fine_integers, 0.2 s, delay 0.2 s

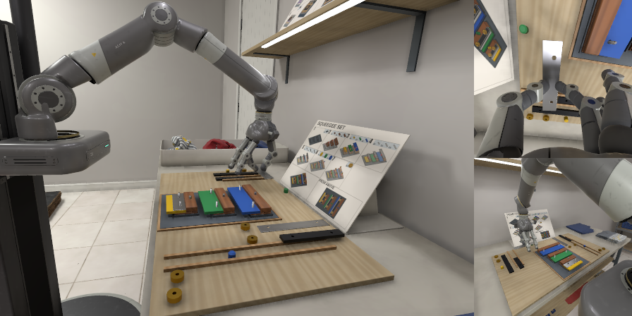R 692 134 92, -1 5 -100, -98 -20 0, 10, tips 0 -19 176, 30 98 175, 0 14 179, -30 103 173. Base. Camera 449 -776 341, 16 96 -23, 99 -16 4
69165,13447,9220,-24110,19595,568,966,0,-1891,17622,3034,9793,17535,0,1404,17872,-3034,10253,17311,0,0,0

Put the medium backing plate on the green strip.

65690,9932,9688,-28785,12228,553,0,0,-1079,17342,3034,9708,17577,0,97,17349,-3034,9820,17473,0,0,3
